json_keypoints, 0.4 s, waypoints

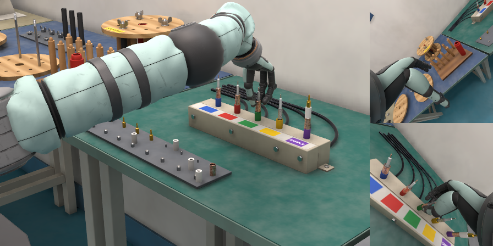R 731 -131 95, 0 0 -100, 100 -1 0, 13, tips 13 26 104, 20 52 106, 6 52 105. L 373 466 290, 0 0 -100, -100 0 0, 81, tips 13 10 103, 18 -89 104, 3 -90 105. Base. Camera -185 -946 544, 61 70 -38, 75 -66 -2
{"right": {"points": [730.3, -130.8, 215.0, 714.0, -130.8, 94.9, 747.4, -131.0, 95.0], "thumb": [13.2, 26.3, 104.0], "index": [20.3, 52.4, 106.0], "middle": [5.6, 52.0, 105.2]}, "left": {"points": [373.2, 466.7, 410.0, 322.6, 466.5, 290.1, 423.2, 466.5, 289.9], "thumb": [12.7, 10.3, 103.3], "index": [17.8, -89.0, 104.3], "middle": [3.5, -89.5, 105.2]}, "base": [0.0, 0.0, 0.000]}

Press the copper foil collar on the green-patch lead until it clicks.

{"right": {"points": [724.6, -131.8, 229.4, 708.6, -131.9, 109.3, 741.3, -132.0, 109.4], "thumb": [13.1, 26.6, 104.0], "index": [20.3, 51.9, 105.9], "middle": [5.6, 51.8, 105.2]}, "left": {"points": [373.2, 466.7, 410.0, 322.7, 466.5, 290.0, 423.3, 466.5, 289.9]}, "base": [-0.1, 0.2, 0.000]}
